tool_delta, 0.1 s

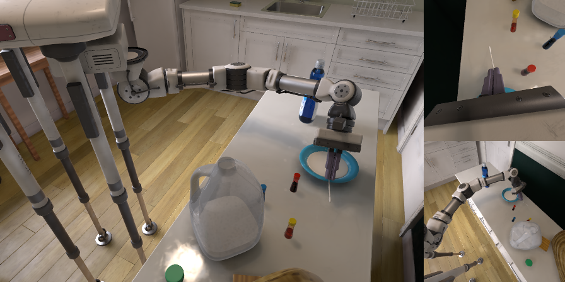R 313 536 502, -19 77 -61, -96 -1 29, 1. Camera 623, -1 63 77, 100 1 0

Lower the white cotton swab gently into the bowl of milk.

R464499460511495487499
